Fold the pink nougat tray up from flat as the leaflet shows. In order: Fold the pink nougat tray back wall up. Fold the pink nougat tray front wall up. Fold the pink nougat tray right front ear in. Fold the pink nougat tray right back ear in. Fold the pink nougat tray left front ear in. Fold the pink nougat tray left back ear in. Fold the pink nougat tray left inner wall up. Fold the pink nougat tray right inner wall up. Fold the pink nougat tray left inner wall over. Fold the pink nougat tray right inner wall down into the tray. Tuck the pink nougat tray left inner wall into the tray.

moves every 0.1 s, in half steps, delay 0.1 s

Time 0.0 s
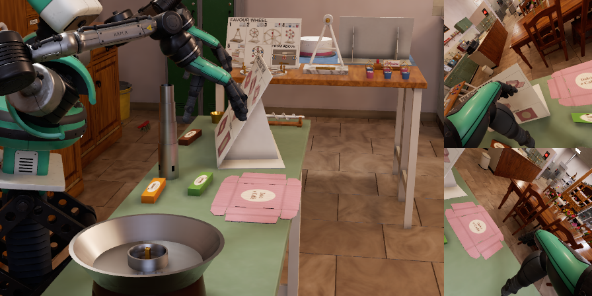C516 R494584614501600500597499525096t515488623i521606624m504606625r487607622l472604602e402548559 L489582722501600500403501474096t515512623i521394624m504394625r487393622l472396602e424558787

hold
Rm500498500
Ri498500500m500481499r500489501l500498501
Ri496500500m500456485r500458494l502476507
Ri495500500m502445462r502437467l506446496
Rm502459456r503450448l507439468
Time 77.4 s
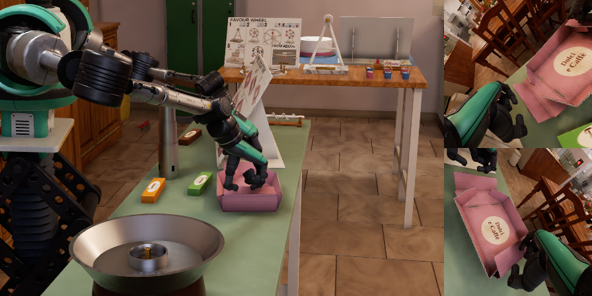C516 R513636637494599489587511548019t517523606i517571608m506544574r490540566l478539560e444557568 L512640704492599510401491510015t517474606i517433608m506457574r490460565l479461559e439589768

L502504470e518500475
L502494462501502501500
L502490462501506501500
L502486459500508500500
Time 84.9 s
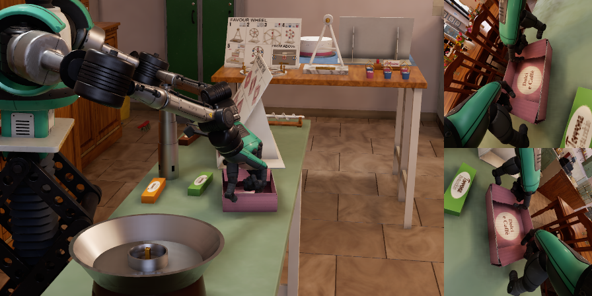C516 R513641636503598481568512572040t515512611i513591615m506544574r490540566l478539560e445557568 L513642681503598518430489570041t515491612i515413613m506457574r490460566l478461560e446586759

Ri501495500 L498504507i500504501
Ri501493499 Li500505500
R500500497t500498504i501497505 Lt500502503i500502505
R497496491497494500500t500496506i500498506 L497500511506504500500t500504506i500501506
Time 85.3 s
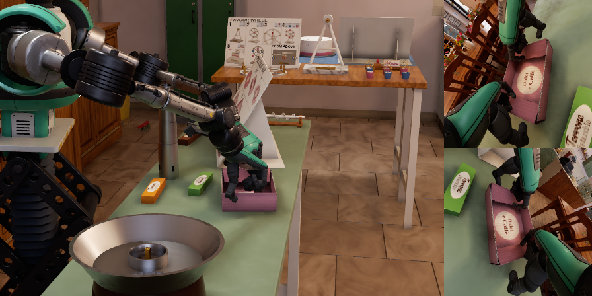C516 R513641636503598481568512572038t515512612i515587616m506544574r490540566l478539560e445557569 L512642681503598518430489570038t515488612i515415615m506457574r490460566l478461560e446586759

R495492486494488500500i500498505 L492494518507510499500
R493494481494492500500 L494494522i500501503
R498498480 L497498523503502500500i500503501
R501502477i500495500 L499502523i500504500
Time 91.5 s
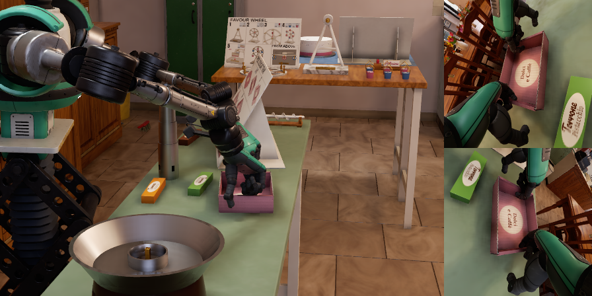C516 R511642632502596473563520575040t515509617i515583618m506544576r490540566l478539560e445555568 L510643684502597524434484573038t516492617i515424617m506454578r490460566l478461560e446586759

R499482525506500497500m500501500 L499482473i499507498m500500501
R499468523i500501500m500500498 L499468479i498490503m500502497
R497454511t500497505i501504507m500499497 L497454491t501489491i499488496
R494446500t499490507i500512507 L493448501t500495493i498484497m500502496
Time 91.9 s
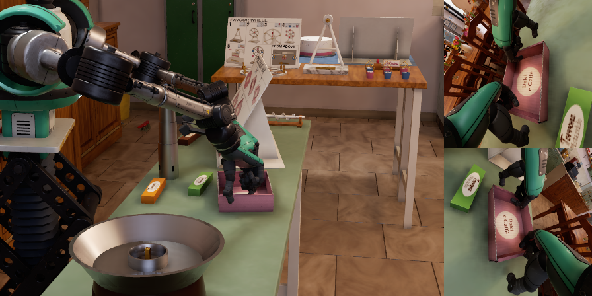C516 R511638636505597478563514576041t515508617i515584618m506545577r490540566l478539560e444555567 L510639679504597522433487573031t515492617i517437614m506454579r490460566l478461560e447585758

R492444491t496491506 L491444508t499503502i499483506
R490444490t499494502 L490444510t499511511i499482515
R489436483t502500500i500499500 L487436518t500505505i500493506
R489420469t503495500i501504500 L486420532t500504505i500494505
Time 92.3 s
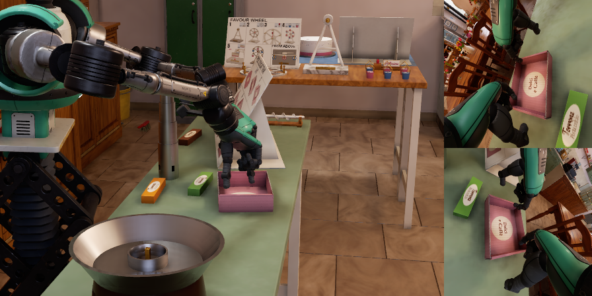C516 R509625634505597478563513576056t513499624i515596625m506544575r490540566l478539560e439551563 L508626680504597522433487573045t515493620i515411623m506456575r490460566l478461560e448580762

R490430466t501490499i500509499 L488430534t502510504i500493502
R493464481t500490499i500510499 L492464518t499514504i500486502
R499492496500500503500t500494499 L497492506t499515501i501488499
Lt500508500e501496501
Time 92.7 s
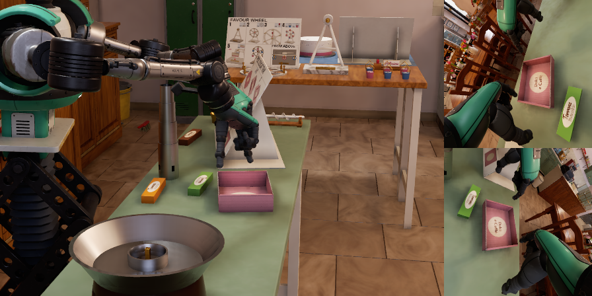C516 R507614629506597478563513576069t515490624i515604624m506544575r490540566l478539560e434549559 L506615685505597522433487573058t516503624i515403625m506456575r490460566l478461560e447577766

Lt500505499
Li500499500
Li500499500
hold
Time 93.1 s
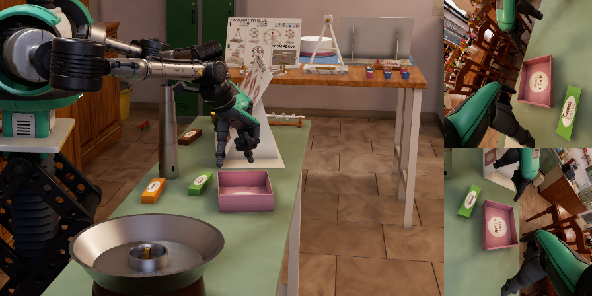C516 R507614629504598478563514576071t515488623i515604624m506544575r490540566l478539560e434549560 L506615686504597522433486573072t515512623i515394624m506456575r490460566l478461560e447576766

hold
hold
hold
hold
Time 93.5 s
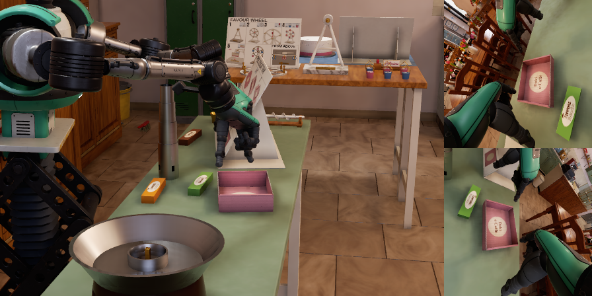C516 R507614629504598478563514576071t515488623i515604624m506544575r490540566l478539560e434549560 L506615685504597522433486573072t515512623i515394624m506456575r490460566l478461560e447576766

hold
hold
hold
hold
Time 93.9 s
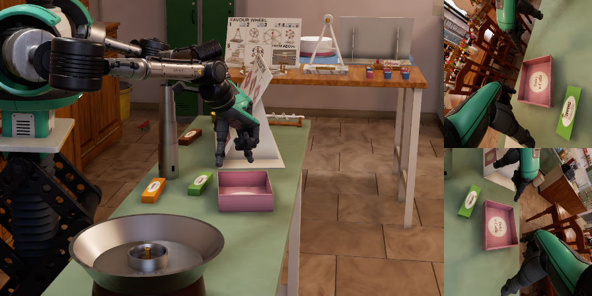C516 R507614629504598478563514576071t515488623i515604624m506544575r490540566l478539560e434549560 L506615685504597522433486573072t515512623i515394624m506456575r490460566l478461560e447576766

done
